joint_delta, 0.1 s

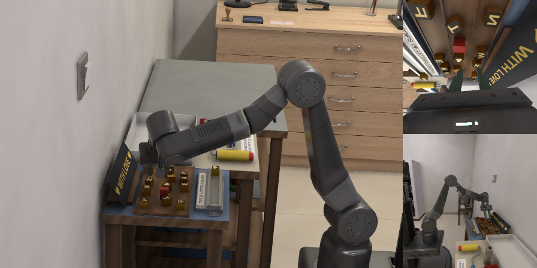R joints -13 32 77 -36 76 104, 602 -56 874, 10 -57 -82, 98 18 -1, 33. Torso joints 214. Base. Camera 453 1638 1711, 2 -92 -39, -100 -4 4

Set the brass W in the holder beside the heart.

R488528467497499500500 B500500500
